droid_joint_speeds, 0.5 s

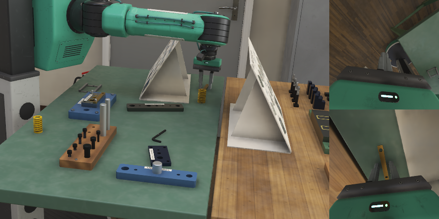R joints 89 67 -104 104 -94 76 14, 546 -405 15, 0 0 -100, -39 92 0, 29. L joints 99 59 -89 121 98 -95 46, 481 262 182, 0 0 -100, -29 -96 0, 0. Torso joints 622. Base. Camera -1072 -1442 582, 75 57 -34, 62 -78 5

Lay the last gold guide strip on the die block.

[0.00, 0.00, 0.00, 0.00, 0.00, 0.00, 0.00, 1.00, 0.00, 0.00, 0.00, 0.00, 0.00, 0.00, 0.00, 1.00, 0.000, 0.000, 0.000, 0.000]
